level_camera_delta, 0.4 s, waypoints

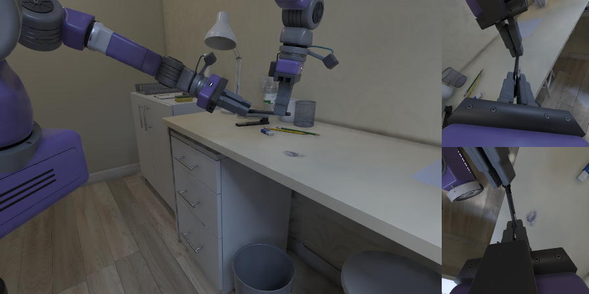R 152 120 619, -14 99 7, 42 0 91, 8. L 63 120 654, 89 43 -13, -36 50 -79, 12. Camera 257, -1 33 94, 100 2 0

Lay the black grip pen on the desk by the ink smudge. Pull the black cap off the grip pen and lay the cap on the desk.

R505500498500501499492 L472502515501500501488
